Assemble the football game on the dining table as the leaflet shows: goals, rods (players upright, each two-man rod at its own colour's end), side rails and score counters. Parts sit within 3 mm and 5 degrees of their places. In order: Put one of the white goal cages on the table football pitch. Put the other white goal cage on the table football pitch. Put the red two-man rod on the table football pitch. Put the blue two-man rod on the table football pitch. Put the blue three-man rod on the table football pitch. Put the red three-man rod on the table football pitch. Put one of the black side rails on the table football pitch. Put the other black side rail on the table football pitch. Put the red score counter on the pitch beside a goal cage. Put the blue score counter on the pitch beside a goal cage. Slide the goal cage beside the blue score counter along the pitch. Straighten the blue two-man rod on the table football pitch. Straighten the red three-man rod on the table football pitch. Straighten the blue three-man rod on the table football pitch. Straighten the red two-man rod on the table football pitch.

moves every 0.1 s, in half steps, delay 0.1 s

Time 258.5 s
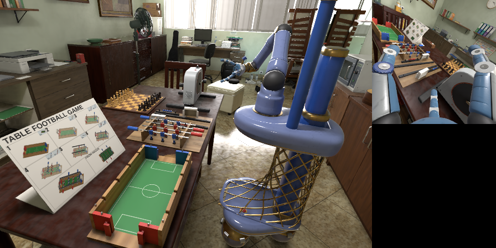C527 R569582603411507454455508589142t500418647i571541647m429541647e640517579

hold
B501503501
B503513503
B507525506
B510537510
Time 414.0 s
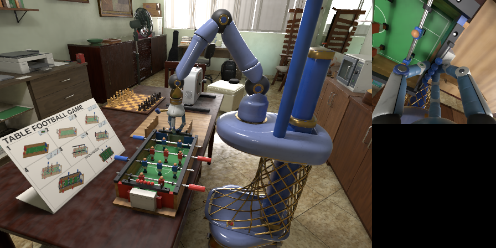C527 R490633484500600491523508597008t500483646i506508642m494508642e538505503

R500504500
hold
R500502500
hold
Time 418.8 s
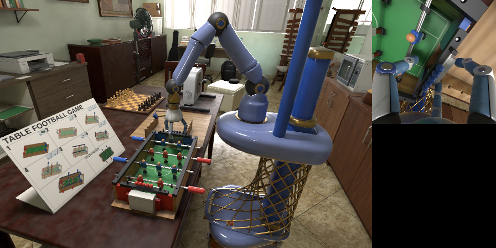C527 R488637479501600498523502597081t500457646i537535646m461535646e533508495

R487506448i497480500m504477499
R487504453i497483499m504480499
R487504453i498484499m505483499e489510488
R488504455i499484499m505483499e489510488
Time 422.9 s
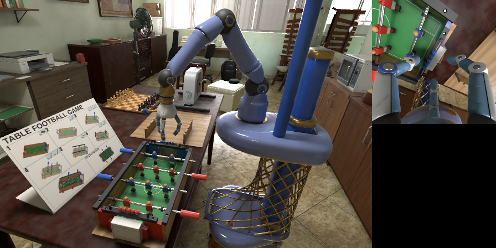C527 R479619454494600502522499597055t500465646i531518647m469518646e540505480

R453520430525496536500t500504499i494496498m506497498
R465540446520498530500t500501500i498499500m501500500e495534420
R481544472t500502500i497498500m502499500
R495540489504500507500t500509498i490494497m510494497
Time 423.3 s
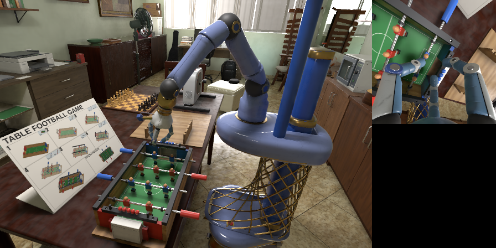C527 R471623443474595517522489597040t500471646i524514646m476514645e539510467

R500528500t500501500i499499500m500499500
R500516500t500505498i493496497m507496497e502508486
R501508502t500497502i505503502m496502502e504504487
R501504502e506502490
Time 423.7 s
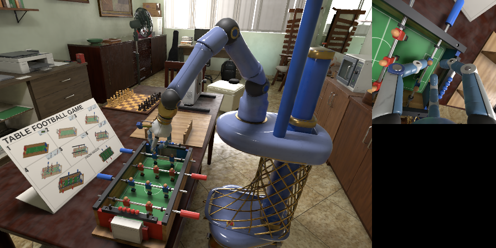C527 R470629442471594518522488597030t500476645i519511645m480511645e538513462

hold
Rt500499500
hold
hold
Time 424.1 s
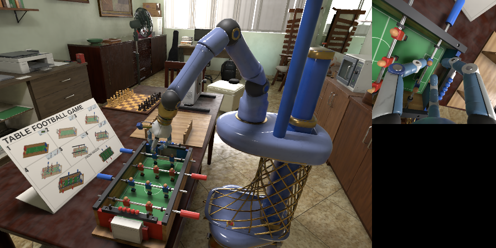C527 R470629442471594518522488597037t500473647i523513647m477513646e538513461

R498518501502498499500
R497536504
R500542504e494522471
R503536505e501520466
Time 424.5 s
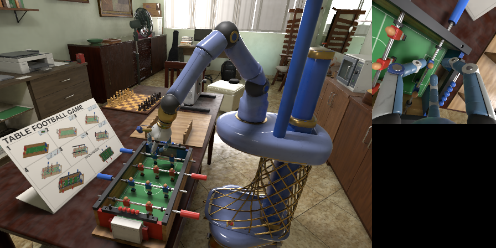C527 R470635442472594519521487597037t500473647i523513647m477513646e537517458

R502526504e502516474
R499516503
hold
hold
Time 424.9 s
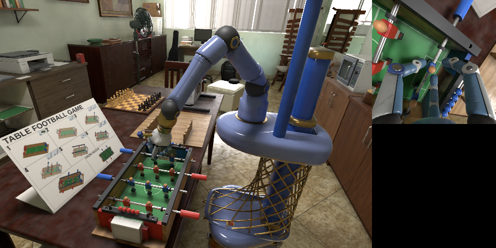C527 R470639443471594519521487597037t500473647i523513647m477513646e537519454

hold
Rt500506500i495497500m505498500
Rt500511500i490494500m509495500
R499500503t500512500i489494500m510494500
Rt500501499i497499499m502499499
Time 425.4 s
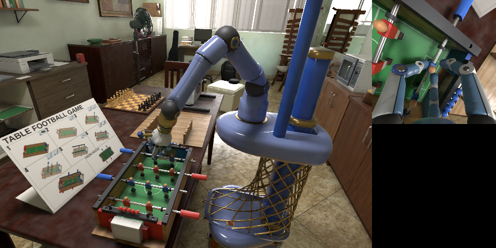C527 R470639443471594519521487597024t500480647i517510647m483510647e537519454

Rt500507495i493496494m507496495
Rt500514491i485491489m515491489
Rt500520489i480488486m520488486
R501498502i486491490m514490490
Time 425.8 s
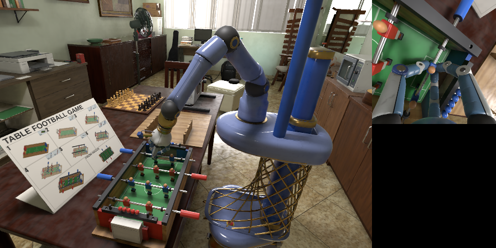C527 R470639443471594519521487597008t500481646i506506641m494506641e537519454

Rt500521489i489490492m513490491
Rt500521490i487490491
Ri487490490
Rt500520490
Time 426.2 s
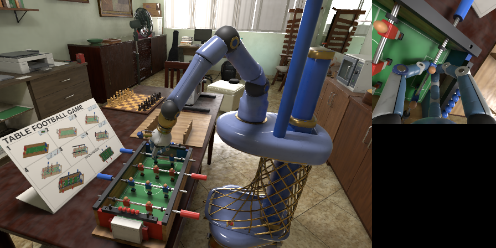C527 R470639443471594519521487597007t500482646i506506641m494506641e537519454

hold
R502500504495500503500
R503502505484500504500
R503504505476500506500e502482521
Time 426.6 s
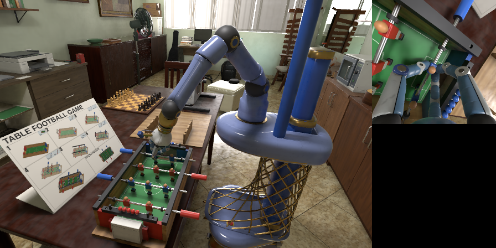C527 R470640443470594514521492597007t500482646i506506641m494507641e537518456

R503504505474500507500
R503504505479502506500
R501502506486502503500
R502502504492500502500
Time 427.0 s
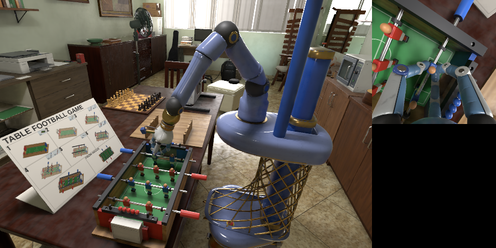C527 R470640443466594501522507597007t500482646i506506641m495507641e537515460

R502502504
hold
hold
R502500504t500511495i493494495m506494495
R502498504t500501500i499500500m501500500
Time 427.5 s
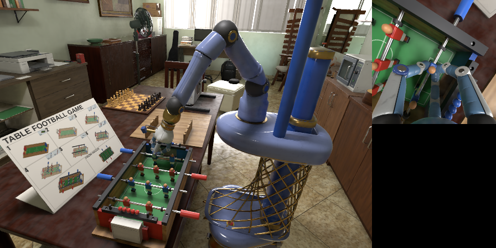C527 R470640443465594498521510597007t500482646i506506641m495507641e536515461

R500496504t500499500i501501500m499500500
R499496503t500499499i501501500m499501500
Rt500499499i501501500m498501500
R500498500t500499499i502502500m498502500
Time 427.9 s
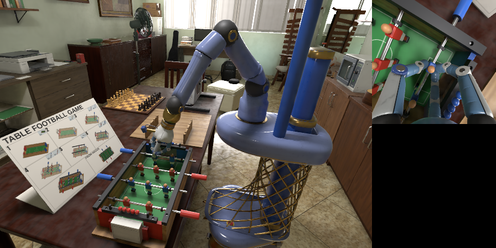C527 R470640443466594498521510597012t500478647i507507642m493507642e537514462

Rt500494499i510505502m490505502
Rt500492500i513506504m487505504
Rt500496501i512505504m488504504
Ri508503503m492503503
